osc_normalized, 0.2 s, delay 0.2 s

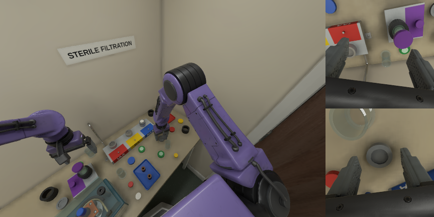R 482 -238 42, 0 0 -100, 11 99 0, 65. L 471 161 233, 0 0 -100, 7 100 0, 94. Base. Camera 122 -41 696, 63 -36 -69, -50 -87 0

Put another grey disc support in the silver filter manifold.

[0.010, -0.006, -0.051, 0.000, 0.000, 0.000, -0.37, 0.000, 0.000, 0.000, 0.000, 0.000, 0.000, -1.00, 0.000, 0.000, 0.000]
